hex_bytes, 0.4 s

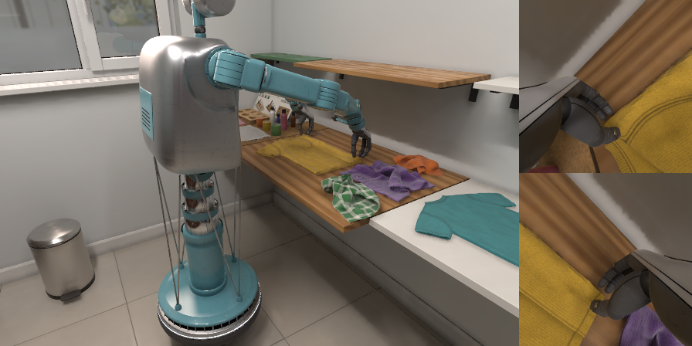R 412 513 1308, -12 99 -7, 86 14 49, 24, tips 15 27 124, 21 67 125, 4 66 125. L 224 513 1638, -12 99 -7, -86 -14 -49, 24, tips 15 -27 124, 21 -66 125, 4 -67 125. Base. Camera 1328, -1 41 91, 100 2 0

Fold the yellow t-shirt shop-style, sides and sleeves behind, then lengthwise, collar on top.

8017196C378E7FF800BFD8008008008008008008008008007FD8E36BA8737FC801BFD800800800800800800800800800800800800
